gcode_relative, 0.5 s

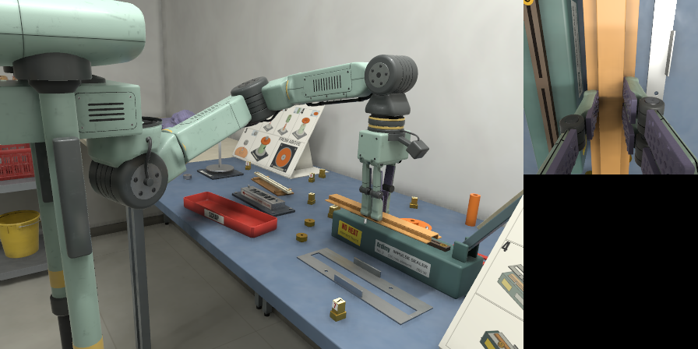R 614 -280 989, 1 0 -100, -100 2 -1, 22. Base. Camera 17 -745 1246, 55 79 -27, 82 -56 2

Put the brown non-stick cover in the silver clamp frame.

G91 G1 X-44.8 Y-8.7 Z-72.3 A0.0 B0.0 C0.0 S17.9
